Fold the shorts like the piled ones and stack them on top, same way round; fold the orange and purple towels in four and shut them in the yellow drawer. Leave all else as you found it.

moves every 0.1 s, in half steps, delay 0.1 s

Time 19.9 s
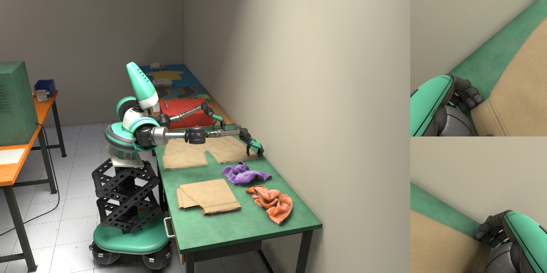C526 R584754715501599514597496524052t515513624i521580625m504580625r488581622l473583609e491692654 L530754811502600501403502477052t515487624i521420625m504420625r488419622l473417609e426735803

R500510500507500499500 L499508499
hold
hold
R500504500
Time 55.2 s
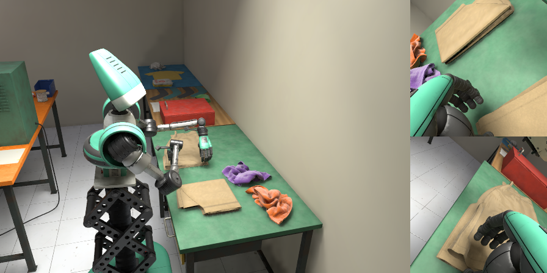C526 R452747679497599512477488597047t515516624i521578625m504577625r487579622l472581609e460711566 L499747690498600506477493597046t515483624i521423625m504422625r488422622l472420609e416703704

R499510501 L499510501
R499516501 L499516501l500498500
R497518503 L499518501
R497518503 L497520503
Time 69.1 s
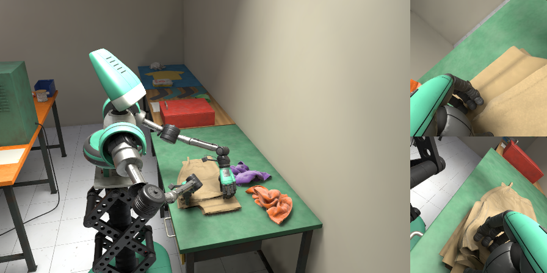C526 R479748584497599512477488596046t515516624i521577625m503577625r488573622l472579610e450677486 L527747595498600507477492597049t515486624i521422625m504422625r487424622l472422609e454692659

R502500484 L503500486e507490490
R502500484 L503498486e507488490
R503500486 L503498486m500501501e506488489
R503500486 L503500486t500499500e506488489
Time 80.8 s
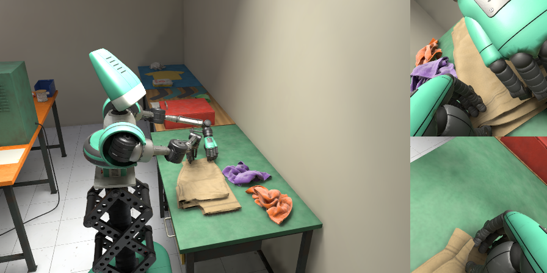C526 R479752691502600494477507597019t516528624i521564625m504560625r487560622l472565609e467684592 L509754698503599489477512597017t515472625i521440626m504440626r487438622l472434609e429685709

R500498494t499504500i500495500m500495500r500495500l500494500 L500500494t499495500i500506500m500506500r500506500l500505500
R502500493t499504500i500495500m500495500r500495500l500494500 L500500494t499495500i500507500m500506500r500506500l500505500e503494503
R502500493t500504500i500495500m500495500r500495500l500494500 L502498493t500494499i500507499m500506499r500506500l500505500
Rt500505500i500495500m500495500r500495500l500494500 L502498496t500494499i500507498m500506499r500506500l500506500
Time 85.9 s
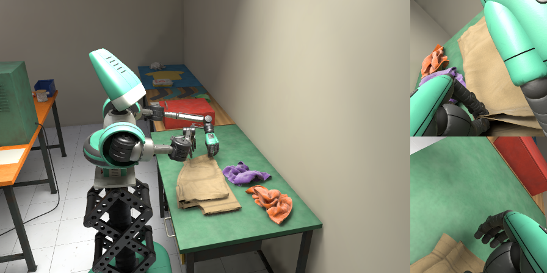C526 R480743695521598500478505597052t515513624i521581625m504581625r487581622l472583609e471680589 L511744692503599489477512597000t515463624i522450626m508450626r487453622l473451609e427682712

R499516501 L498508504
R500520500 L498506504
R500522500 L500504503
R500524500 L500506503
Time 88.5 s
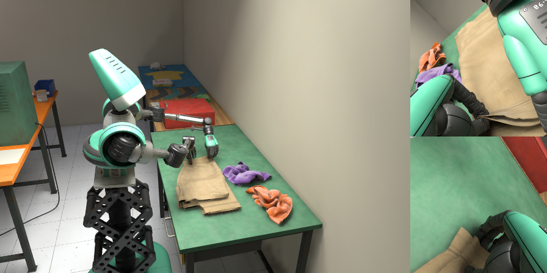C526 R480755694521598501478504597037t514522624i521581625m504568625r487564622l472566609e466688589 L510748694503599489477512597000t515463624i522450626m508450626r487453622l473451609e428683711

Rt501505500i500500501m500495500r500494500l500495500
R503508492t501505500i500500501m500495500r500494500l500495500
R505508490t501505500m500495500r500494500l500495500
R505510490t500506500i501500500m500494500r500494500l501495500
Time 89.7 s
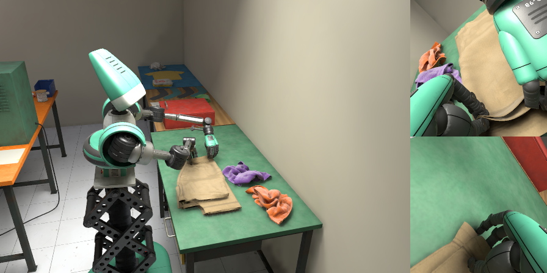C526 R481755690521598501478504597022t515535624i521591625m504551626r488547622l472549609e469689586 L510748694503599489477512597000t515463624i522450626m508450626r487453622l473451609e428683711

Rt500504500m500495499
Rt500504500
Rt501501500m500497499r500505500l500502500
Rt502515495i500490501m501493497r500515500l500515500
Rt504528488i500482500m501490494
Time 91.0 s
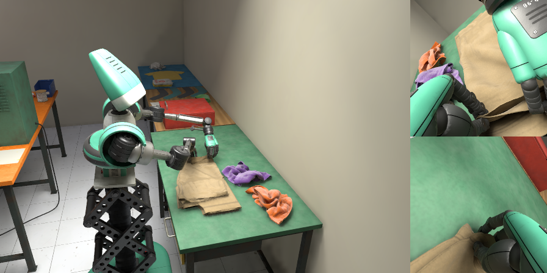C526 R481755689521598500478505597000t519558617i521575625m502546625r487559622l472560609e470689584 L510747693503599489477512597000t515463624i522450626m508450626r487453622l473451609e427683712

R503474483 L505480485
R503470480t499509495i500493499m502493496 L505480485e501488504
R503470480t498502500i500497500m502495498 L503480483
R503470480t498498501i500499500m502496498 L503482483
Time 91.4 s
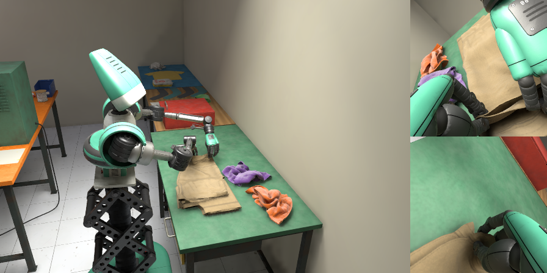C526 R482750685522598500478505597000t519558617i521575625m502546625r487558622l472560609e474687579 L511743690503599489477512597000t515463624i522450626m508450626r487453622l473451609e427681713

R503472480t498499501r500499500l500499500 L503482483
R503472480r500499500 L505480485
R503470480 L505480485
R503470480e518482481 L503480483
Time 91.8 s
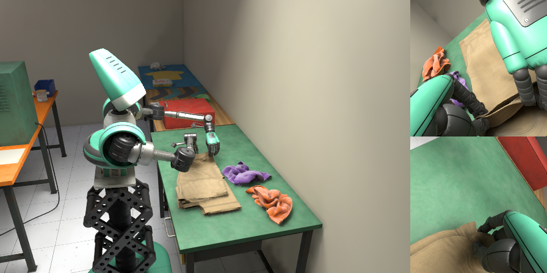C526 R483744681521598500478505597000t520557618i521576625m504547626r487557622l472559609e477685574 L512739687503599489477512597000t515463624i522450626m508450626r487453622l473451609e427680713

R503470480 L503480483
R505470482 L505482485
R503472483 L505482485
R503478486 L505484487
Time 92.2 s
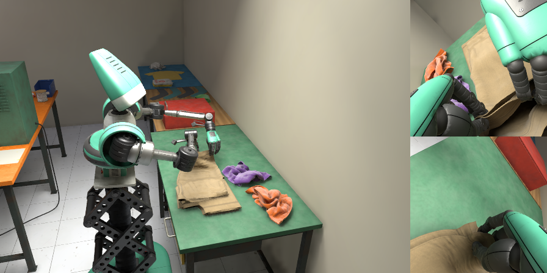C526 R484737677521598500478505597000t520557618i521576625m504547626r487557622l472559609e480682570 L513735683503599489477512597000t515463624i522450626m508450626r487453622l473451609e427679713

R502484490 L503488492
R500492494
Rt497504498i500495499m501494496
Rt498507496i500493499m501493496
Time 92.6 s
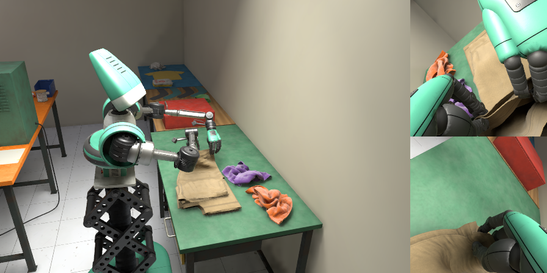C526 R485735675521598500478505597000t520557618i521575625m504547626r487557622l472559609e481681569 L513733682503599489477512597000t515463624i522450626m508450626r487453622l473451609e428679713

Rt498510494i500492498m501492495
R499496499t499514491i500489498m501491494 L500498497
R502486490501500501500t500517489i500488498m502490494 L502490490
R503476480504500502500 L505478482501500499500
R507466472506498503500 L508466473503500497500
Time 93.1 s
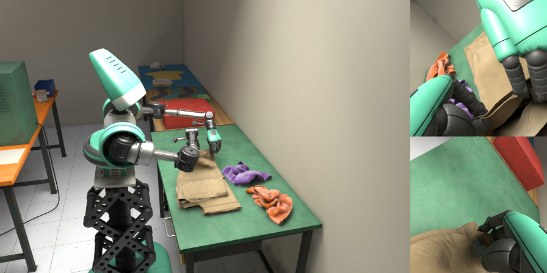C526 R485732674520598501478504597000t521558618i521575625m504547625r487557622l472559609e482680566 L514731680503599489477512597000t515463624i522450626m508450626r487453622l473451609e428678714

R508460465507498504500t498514492i499490498 L508460465504500496500
R508458462505498506500t497507496i500494499m502493496 L508458462503500494500
R508460462505500506500t497499501i500499500m501495498 L510460461502500496500e507482502
R511462462505500506500i500498500 L511462462503500497500
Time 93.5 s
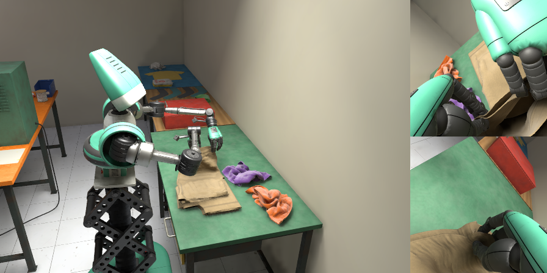C526 R487723665516598506477498597000t521558618i521576625m504548626r487557622l472559609e485679556 L516722671506599491477510597000t515463624i522450626m508450626r487453622l473451609e429675714

R510464461507498504500m500494497 L511462459504500496500
R510466461507498504500 L510464458504500496500
R511468459505498506500 L510466458503500494500
R511470459507500507500e502492452 L513468458503500494500
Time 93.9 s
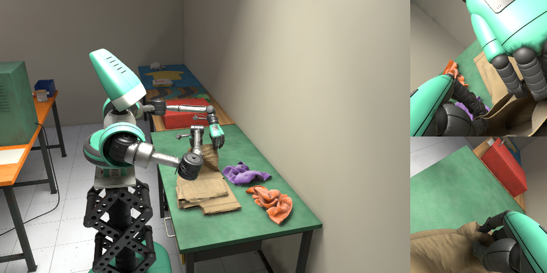C526 R489717658513599511475493597000t520557619i520576625m504547626r487557622l472559609e486678546 L518715664509599494477508597000t515463624i522450626m508450626r487453622l473451609e431673713

R510472458508500506500 L511470456503500497500
R511472456508498506500 L510470455504500496500
R513474455510498507500 L511468454504500493500
R511474454510498507500 L513470452504500493500
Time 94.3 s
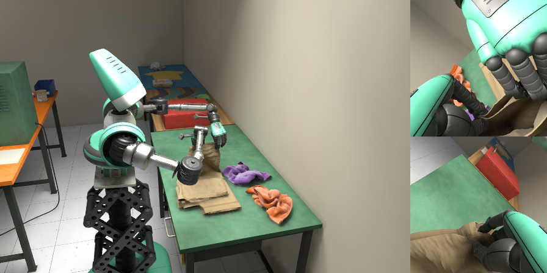C526 R492711649508598518475485596000t520557619i520576625m504547626r487557622l472559609e485678535 L521709654512599497477506597000t515463624i522450626m508450626r487453622l473451609e435670711

R511474454510500507500 L511470451506498495500
R511476454511500506500 L513472449506498495500e523480484
R513480452511498506500 L513474449506500492500
R513484452510498507500 L511480451506500492500
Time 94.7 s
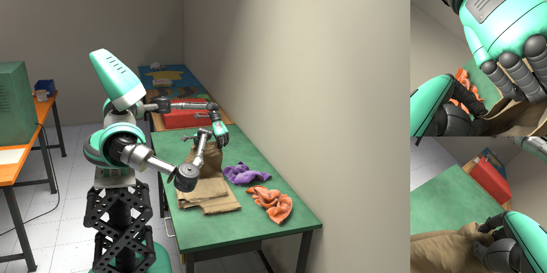C526 R494706639504597526475476594000t520557619i520576625m504547626r487557622l472559609e481679524 L523703644517599501477503597000t515463624i522450626m508450626r487453622l473451609e440667707

R511488454510498507500 L511486451506500495500
R511494454510500507500 L511492451506500495500
R511500454508500506500 L511498451504498493500
R511506454508500506500e477502458 L511506451504498493500
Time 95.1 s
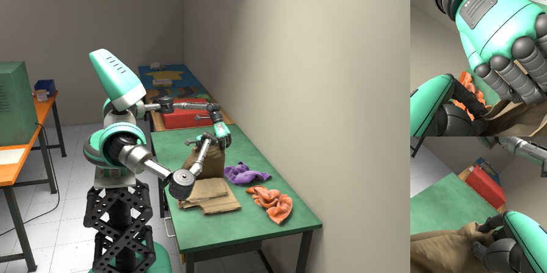C526 R497705629499595533476468592000t520557619i520576625m504547626r487557622l472559609e477681515 L526701633521598505476500597000t515463624i522450626m508450626r487453622l473451609e445666702

R511510454508500506500 L510512452503500494500
R510518452508500506500 L511518454503500494500
R509522454508500506500 L511522454504500493500e519498474
R510526455508500506500t497503498i500497499 L510526452506500495500
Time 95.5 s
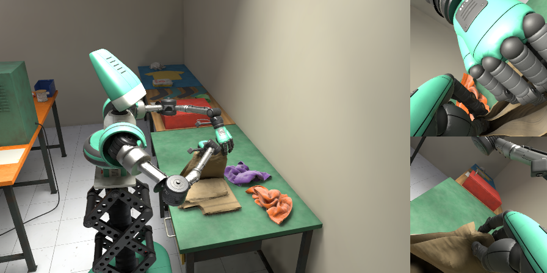C526 R499708619495592539477461589000t520557619i520576625m504547626r487557622l472559609e471682507 L528705623524597508476498597000t515463624i522450626m508450626r487453622l473451609e450666696

R511528454507498504500t497506496i500495499m501493496 L511528451504498493500
R510532452507498504500t498509495i500493499 L510532452504498493500
R509532454508500506500t498512493i500491499m501492495 L511534454504500493500
R510534455508500506500t499515491i500490498m501491494 L511532454504500493500
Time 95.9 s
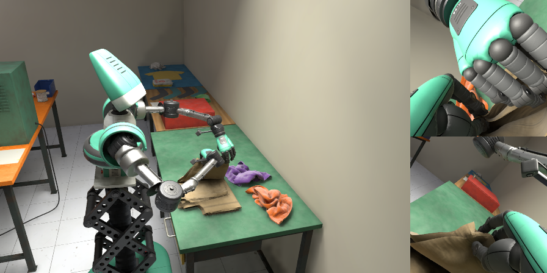C526 R502715610491589544478455587000t520557618i521574625m504547626r487557622l472559609e465685501 L531712613528595512475495597000t515463624i522450626m508450626r487453622l473451609e454668689

R510532455507500504500t499518489i500488498m501490494 L510532455504500493500
R508530456507500504500r500499500 L508532456503500494500
R507530458507500504500 L510532458504498496500
R507530458508500503500e485500487 L511530456504498496500
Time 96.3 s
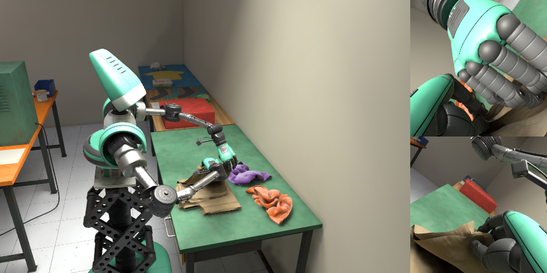C526 R504721600488586549480449584000t522558618i521574625m506548626r487557622l472559609e460687497 L533719603531594515474493596000t515463624i522450626m508450626r487453622l473451609e457670681

R508530459507500502500i499488497e485500487 L511530456503498494500
R507530458507500502500 L511532459503500494500
R506530459507500502500 L511534459504500496500
R507530461507500502500 L511534459504498496500e509504454
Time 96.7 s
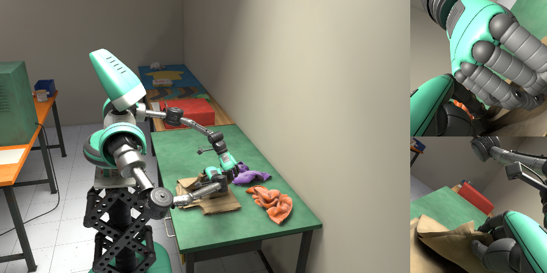C526 R506727592488583555481444581000t522558618i521574625m506548626r487556622l472559609e457688495 L535725594533593518473491596000t515463624i522450626m508450626r487453622l473451609e459672672

R507532461506500503500 L510534461504498496500
R507532461506500503500 L510534461504500496500
R507534461507498502500 L511538462504500496500
R507534461508498503500 L511538462503498494500
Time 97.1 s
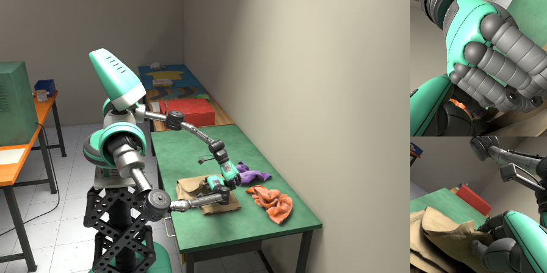C526 R508734583486580559481440577000t522558618i521574625m506548626r487556622l472559609e455690495 L537733585535591521472489595000t515463624i522450626m508450626r487453622l473451609e461674661

R507534463507500502500 L510538464503498494500
R504526472504500502500 L509530472
R501518480504500502500 L506520483503500497500
R499510490 L504510493
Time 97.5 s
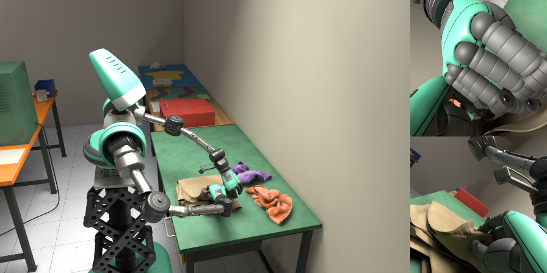C526 R510740577485576563482436574000t522558618i521574625m506548626r487556622l472559609e454692496 L539739579537590523471488595000t515463624i522450626m508450626r487453622l473451609e460677652

hold
hold
hold
R497502500497498500500 L504504502t504467484i497519491m497511494r500499500l499499500
R496504498494498500500 L506508500t502483493i499505498m496502497r500493500l499495500
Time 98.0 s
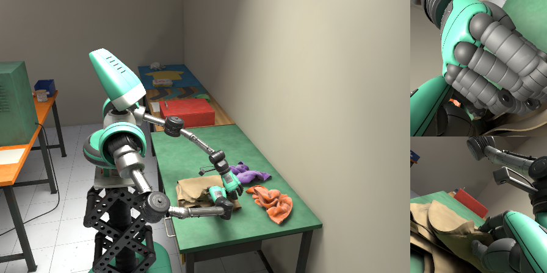C526 R510740577485576563482435574000t522558618i521574625m506548626r487556622l472559609e454693497 L539740578537590523471488595000t515463624i522450626m508450626r487453622l473451609e460677651

R496504498494500500500 L506510500t500502499i499490500m496490499r500485500l498486501
R497502500494500500500 L506508500t500509500i499485500m496484501r500484500l499484501
R497504500493500498500 L504504499t499512501i499487499m498486499l500489500
R499504501t497514491i499490498m499489494 L502500496t498511501i500490499m499492499r500494500l501495499
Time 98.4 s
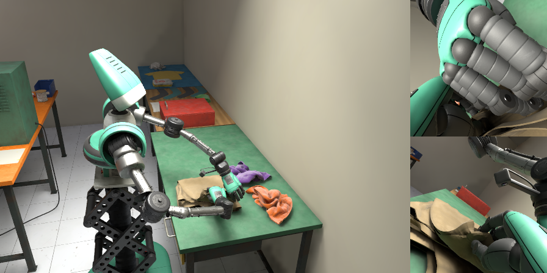C526 R509741576485579560482438577000t522558618i521574625m506548626r487556622l472559609e454692496 L540742577538590523471488595013t516467624i521439626m504438626r487438622l471436610e460678649

R499504501496500498500t496507496i499494499m499491495 L501494499t498507500i500497500m500499499l501497499
R499504501496500498500t494500500i500499500m499494497 L503484500
R499504501496500498500 L505470509
R499504501494500500500 L507460516i500501500
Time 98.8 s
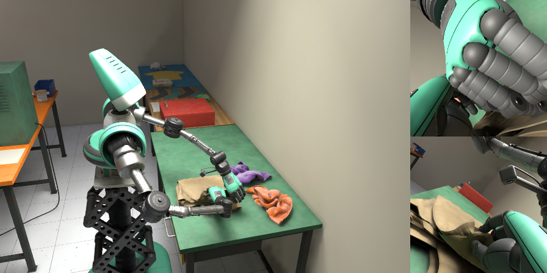C526 R509743576486581557481441579000t521557619i521575625m505547626r487556622l472559609e454692496 L540738577537590523471488595026t515476624i521434625m504434625r487434622l472432609e460676649

R500502500494500500500 L509448524t499500500
R500502500496500498500 L508442529t498499500e509470533
Rt496502499i500496500m500494497 L505460520t497498500
R497502500t496506497i500494499m500493496 L503484509t496498500
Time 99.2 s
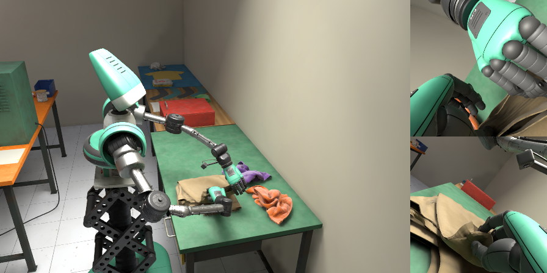C526 R510743576487583555481444580000t521557619i521576625m505547626r487556622l472559609e454691496 L542729582538590523471488595025t518475624i521435625m504435625r487434622l472432609e461672655

Rt497509495i500492499m500492496 Lt494498500
Rt498512493i500491498m501492495
Rt499515491i500489498m501491495 Lt493499500
Rt499518488i500488497m501490494 Lt492500500
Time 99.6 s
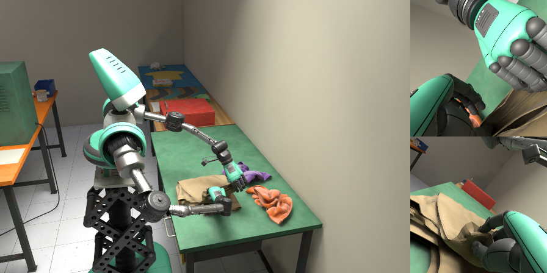C526 R510743576487583555480444580000t521558619i521575625m505547626r487556622l472559609e454691496 L542728582537590523471488595022t519471624i521435625m504435625r487434622l472432609e462672655

Lt491500500
hold
R496502498497500500500t496515490i499488498m499490494r500501500 L503494503500500500500t491501500
R496502498494500500500t495499499i500491499m499500498r500506500l500505500 L502488511497498500500t490501500
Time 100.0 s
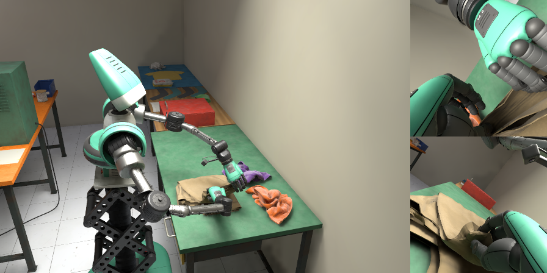C526 R510743576487583555481444580000t523558618i521574625m506548626r487556622l472559609e454691496 L541728582537590523471488595021t517471625i521435625m504435625r487434622l472432609e462671655

R497502497493500498500t493476505i500495500m499517500r500512500l500511500 L502480520493498501500t490502499
R497502497490500498500t495470506i501497501m500523501r501509499 L503474527491496503500
R499504496487500498500t495464505m500519500r501511499l501509500 L502472531491496503500
R500502494487500498500t497477502i500499500m501516499r500508500l500506500 L499472531491496503500
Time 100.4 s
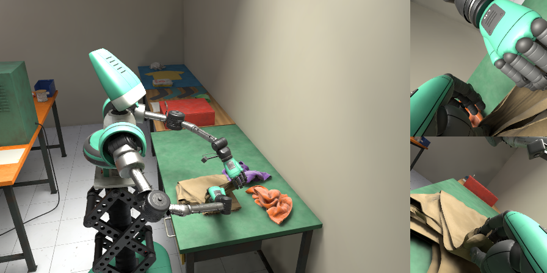C526 R510743576488586549480449584017t517536623i521573626m503564625r488566621l472569610e454689495 L542724586535591520469492595023t511472624i521435625m504435625r487434622l472432609e461671662

R500502494489500497500t499490501i500497500m501512500r500505500 L499474531491496503500
R499502493487498495500t500499500m501509500e507482493 L499472531491496503500t497500500
R499502490486498497500t500502500i500495499 L499474534490494504500t498500500
R500502492486498497500i500493499m502503501 L500474535490494504500
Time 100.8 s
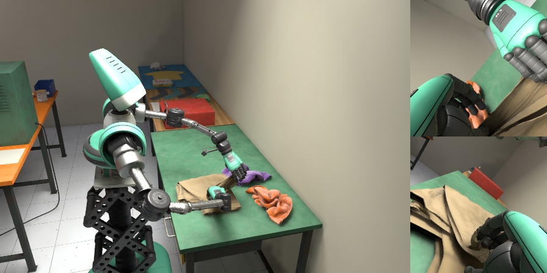C526 R510744574490591541479458588039t515521624i521575626m504576624r488572621l472574610e455686493 L541719593533594514465499594022t513472624i521435625m504435625r487434622l472432609e460671670

R500502492487500498500m502501501 L499476534491496503500t497501500
R499502490487500498500i500492498m502500501 L499476534491496503500
R499504487486498497500i499491498m501499501 L499478537491494503500e490492536
R498506486489498497500i499491498m501497501 L500478538493494504500
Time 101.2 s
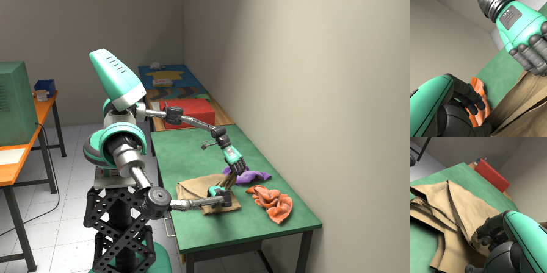C526 R511744572492594534479466592039t515522624i522574626m504577625r488572621l472574610e456684493 L540715599530595509462504592021t518470624i521435625m504435625r487434622l472432609e458670678

R499504487490498498500i499492499m501497501 L499480537494492505500t492502499
R499506484490498498500m501496500 L499480537496492504500t491503500
R499508482490498498500i499490498m502495500 L500480538498492504500t489505500
R498508477492498500500 L500478541498490504500t487506500
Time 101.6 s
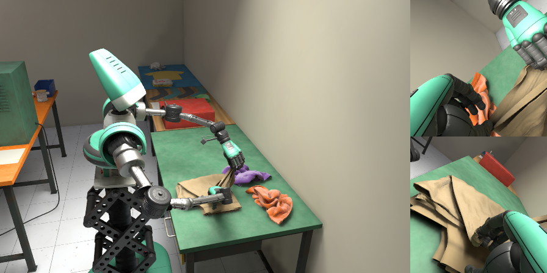C526 R512744570494596528479472593038t515522624i521574626m504575626r488572621l472574610e455683492 L539712605526596506457506590019t520468624i521435625m504435625r487434622l472432609e456669683

R503502480493498498500i500492498m501497500 L496482537496490507500t496503500
R505500482493498498500i500496499 L495486535496490507500t504499500
R505500482493500498500i500497500m500501500 L493488537497490506500t506498500
R503500480493500498500i500499500m500502500 L493488537497492506500
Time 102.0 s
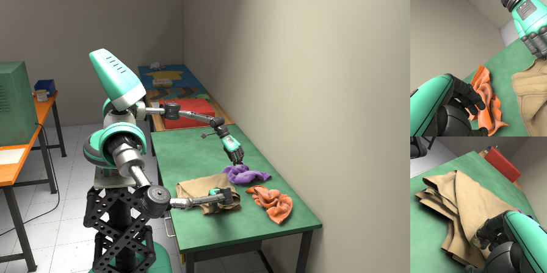C526 R512745565494597522477477595031t515522624i521567624m505569625r488572621l472574610e455682491 L538708614522597505449507586023t511473624i521435625m504435625r487434622l472432609e454668689

R503500480494500497500m500503500 L492488535496492507500
R505500479494500497500i499500500 L493490537497490508500t501500500
R505500476493500498500i499500500m499502500 L493490537498490507500
R505500476493500498500i499500500 L493490537497490506500e487490524
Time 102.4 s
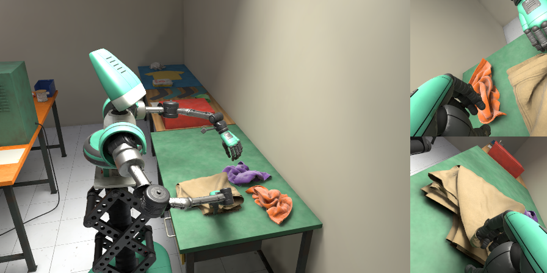C526 R513745561496598518477482596033t515522624i521569625m505571625r488572621l472574610e455680490 L536706622517598504443506582022t514472624i521435625m504435625r487434622l472432609e451668694

R505500479494500500500m500502500 L493494534497492506500
R503500483496498498500i500499500 L495496527498494504500
R503500489496498498500i500499500 L495498515497496503500
Ri500499500 L497498506499498501500
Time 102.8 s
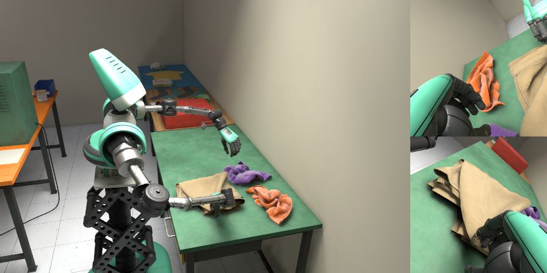C526 R514746556497599514477486596035t515522624i521571625m504572625r488572621l472574610e455679490 L535705628514599503439506579022t515472624i521435625m504435625r487434622l472432609e449667697

Rm500500501
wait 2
Ri500499499m500499500
hold
R499500499
hold
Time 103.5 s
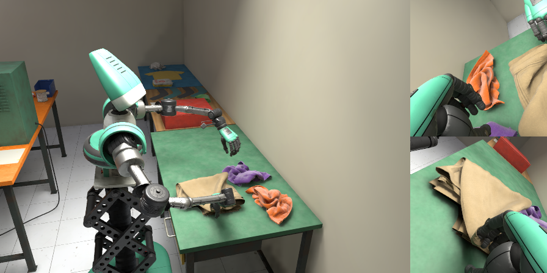C526 R514746556497599513476486596034t515522624i521572625m504571625r488572621l472574610e455679490 L535705628513599503438506578022t515472624i521435625m504435625r487434622l472432609e448667697

Rm500499499
hold
hold
hold
Ri500499500
hold
Rm501500500
Ri500498500
hold
hold
Ri500498500
Rm500501500
hold
Ri500498500
Rm500500501
hold
hold
hold
Rm500501500
Ri499498499
hold
hold
Rm500501500
hold
hold
Rm500501500
hold
hold
hold
hold
hold
hold
Ri500497500
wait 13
Ri500498499
hold
hold
hold
hold
hold
hold
hold
hold
hold
Rm500500499
Ri500497500
hold
Rm501501500
Rm501501501
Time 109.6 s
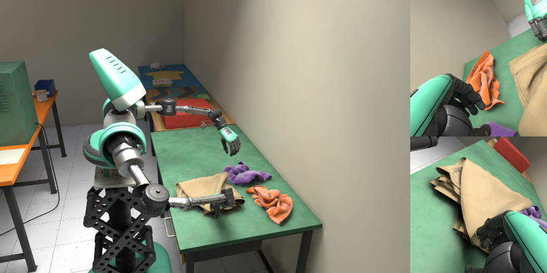C526 R514746556497599513477486596034t515522624i521571625m504571625r488572621l472574610e454679490 L535705628513599503438506578022t515472624i521435625m504435625r487434622l472432609e448667697

hold
Rm500501501
hold
Ri499498499
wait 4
Ri500498500
hold
R498496504501500501500
R497492508503500500500m499501500
R493488512503500500500
R490486515504500502500
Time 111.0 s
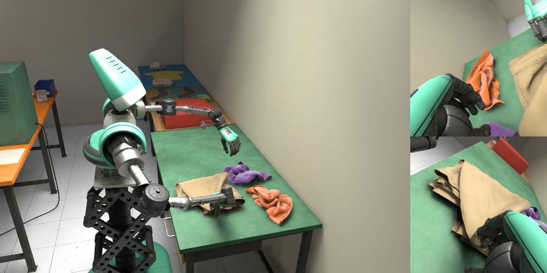C526 R514744558496599515477485596034t515522624i521571625m503571625r488572621l472574610e454679489 L535705628513599503438506578022t515472624i521435625m504435625r487434622l472432609e448667697

R490486518506500500500
R491488520506500500500
R490492518506500503500i500499500m501500501
R488496519506500503500
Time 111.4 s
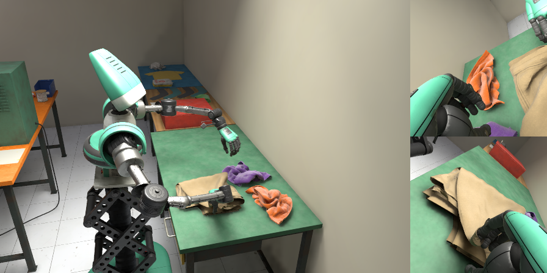C526 R512742562495598519477481595034t515522624i521571625m503572625r488572621l472574610e454679489 L535705628513599503438506578022t515472624i521435625m504435625r487434622l472432609e448667697

R488498519504500502500
R487500521504500502500
R485500519506500500500
R487502518
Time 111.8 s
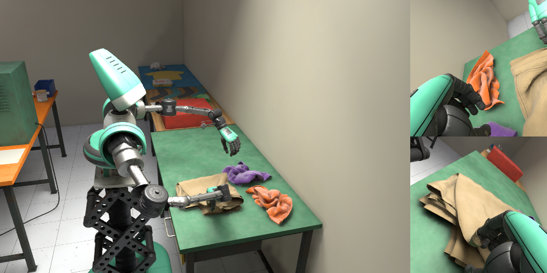C526 R509742566494597522477477595034t515522624i521570625m504571626r488572621l472574610e453680489 L535705628513599503438506578022t515472624i521435625m504435625r487434622l472432609e448667697

R488504514503500500500i499500500m500501499
R490504512
R494502508i500501500
R497500503
